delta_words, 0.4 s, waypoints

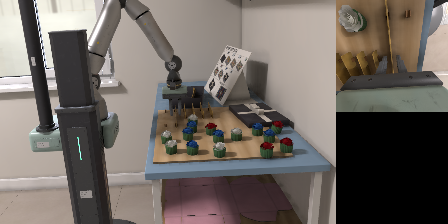R 12 438 1429, 0 100 0, -100 0 0, 26. Camera 475, -2 29 96, 100 6 0

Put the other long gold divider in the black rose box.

R right 0 tipright 1 close 26
